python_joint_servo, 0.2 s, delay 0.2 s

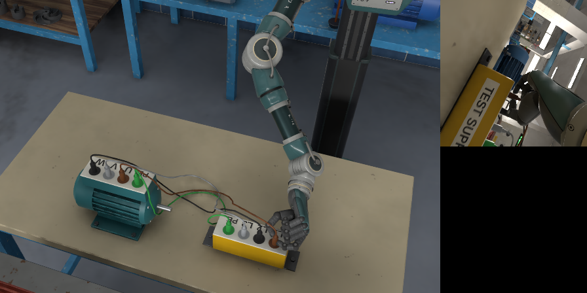R joints 63 20 -104 56 -28 -50 44, 769 -152 96, 71 -67 -21, 69 73 2, 7, tips 16 31 106, 18 61 108, 6 45 63, -10 43 56, -22 41 51. Torso joints 843. Base. Camera 1426 -138 1163, -65 -15 -75, -22 97 0
arm.servo_j([1.095, 0.349, -1.819, 0.978, -0.490, -0.881, 0.773])
arm.gripper.move(0.007)
arm.move_thumb(0.016, 0.031, 0.106)
arm.move_index(0.018, 0.061, 0.108)
arm.move_middle(0.006, 0.045, 0.063)
arm.move_ring(-0.010, 0.043, 0.056)
arm.move_little(-0.022, 0.041, 0.051)
torso.move(0.843)
base.move(0.000, 0.000, 0.000)

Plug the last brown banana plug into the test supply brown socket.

arm.gripper.move(0.012)
arm.move_thumb(0.017, 0.027, 0.106)
arm.move_index(0.017, 0.067, 0.108)
arm.move_middle(0.006, 0.044, 0.074)
arm.move_ring(-0.010, 0.039, 0.064)
arm.move_little(-0.021, 0.039, 0.059)
